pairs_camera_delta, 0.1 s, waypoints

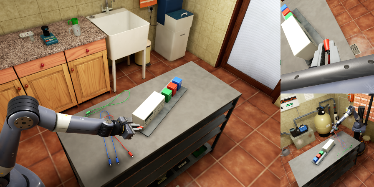R -10 183 1089, 68 13 72, 48 67 -56, 14. Base. Camera 1929, 2 -73 -69

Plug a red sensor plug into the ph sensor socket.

position x=+2 y=-25 z=-22 rotation rx=-0.2 ry=-8.3 rz=-10.7 grip=-14 | base forward=+0 left=+0 turn_left=+0.0
